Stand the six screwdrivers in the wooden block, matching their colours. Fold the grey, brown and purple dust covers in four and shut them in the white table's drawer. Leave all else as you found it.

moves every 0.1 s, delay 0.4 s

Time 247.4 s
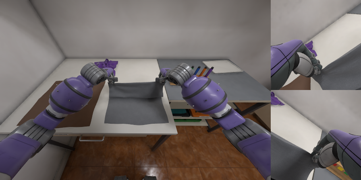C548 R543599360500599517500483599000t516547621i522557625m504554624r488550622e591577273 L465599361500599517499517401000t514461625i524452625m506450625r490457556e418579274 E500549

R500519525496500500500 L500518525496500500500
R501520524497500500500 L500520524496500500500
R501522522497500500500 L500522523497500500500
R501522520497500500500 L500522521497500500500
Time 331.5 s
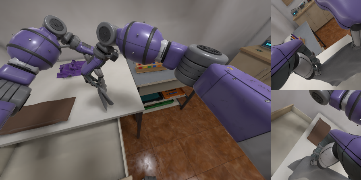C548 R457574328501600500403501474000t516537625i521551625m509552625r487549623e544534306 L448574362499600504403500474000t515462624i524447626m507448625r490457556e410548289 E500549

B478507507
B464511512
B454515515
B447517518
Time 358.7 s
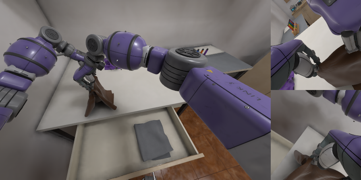C548 R444579329500600500402500479000t514539623i522548625m503548626r488547622e533533304 L438579360499600504402500479000t515450620i525445625m505464618r490457555e407549287 E500549

R500491500e500490500 L500491500
R500496500 L500496500
hold
hold
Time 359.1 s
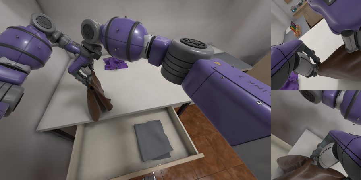C548 R444571329500600500402500479000t514539623i522548625m503548626r488547622e532528304 L438571360499600504402500479000t515449620i525445625m505464618r490457555e407545288 E500549

hold
hold
hold
hold
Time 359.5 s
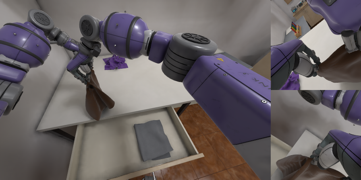C548 R444570329500600500402500479000t514539623i522548625m503548626r488547622e533527304 L438570360499600504402499479000t515449620i525445625m505464618r490457555e407545288 E500549

hold
hold
hold
hold
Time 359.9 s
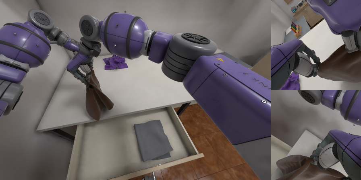C548 R444570329500600500402500479000t514539623i522548625m503548626r488547622e533527304 L438570360499600504402500479000t515449620i525445625m505464618r490457555e407545288 E500549

hold
hold
hold
hold
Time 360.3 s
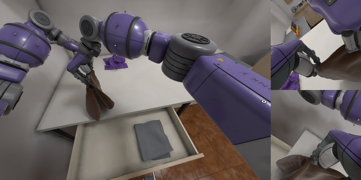C548 R444570329500600500402500479000t514539623i522548625m503548626r488547622e533527304 L438570360499600504402500479000t515449620i525445625m505464618r490457555e407545288 E500549

hold
hold
hold
hold
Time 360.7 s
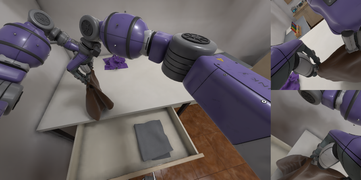C548 R444570329500600500402500479000t514539623i522548625m503548626r488547622e533527304 L438570360499600504402499479000t515449620i525445625m505464618r490457555e407545288 E500549

hold
hold
hold
hold
hold
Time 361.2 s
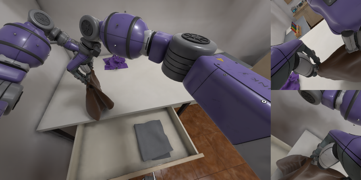C548 R444570329500600500402500479000t514539623i522548625m503548626r488547622e533527304 L438570360499600504402499479000t515449620i525445625m505464618r490457555e407545288 E500549

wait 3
B494499501
B482497503
B468496505
B455494507
B447493509
B443492510
B442492510
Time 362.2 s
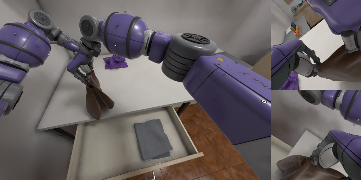C549 R444570329500600499402500479000t514539623i522548625m503548626r488547622e533527301 L438570360499600503402499479000t515449620i525445625m505464618r490457555e408545285 E500549

B446493509
B454494507
B463495506
B477497504
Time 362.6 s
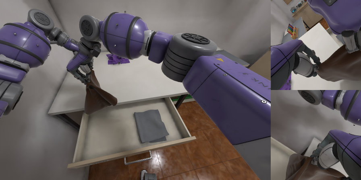C548 R444570329500600500402500479000t514539623i522548625m503548626r488547622e533527301 L438570360499600503402500479000t515449620i525445625m505464618r490457555e408545285 E500549

B491498502
hold
hold
hold
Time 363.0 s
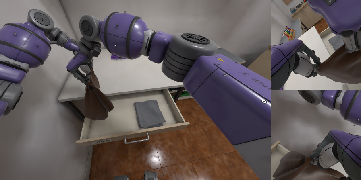C548 R444570329500600500402500479000t514539623i522548625m503548626r488547622e532527304 L438570360499600504402500479000t515449620i525445625m505464618r490457555e407545288 E500549

hold
hold
hold
hold
